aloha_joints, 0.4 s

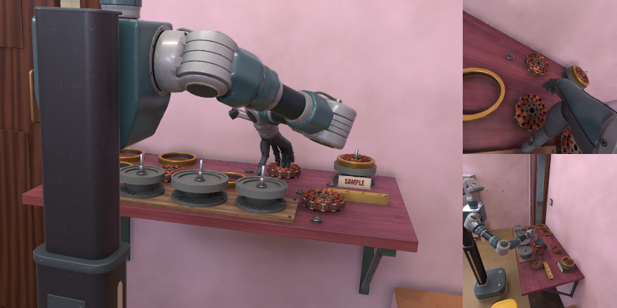R joints 60 41 -70 87 35 -71 66, 650 -191 72, -1 1 -100, 95 -30 -1, 96, tips 15 -22 117, 21 115 119, 4 115 120, -12 115 117, -28 111 97. Torso joints 736. Base. Camera -814 -447 478, 94 24 -24, 26 -96 4
[1.050, 0.718, -1.229, 1.520, 0.610, -1.234, 1.155, 1.00, 0.015, -0.022, 0.117, 0.021, 0.115, 0.119, 0.004, 0.115, 0.120, -0.012, 0.115, 0.117, -0.028, 0.111, 0.097, 0.736, 0.000, 0.000, 0.000]

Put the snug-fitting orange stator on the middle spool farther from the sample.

[1.038, 0.710, -1.231, 1.506, 0.593, -1.217, 1.163, 1.00, 0.015, -0.023, 0.117, 0.021, 0.113, 0.120, 0.004, 0.113, 0.121, -0.012, 0.115, 0.117, -0.028, 0.112, 0.097, 0.736, 0.000, 0.000, 0.000]
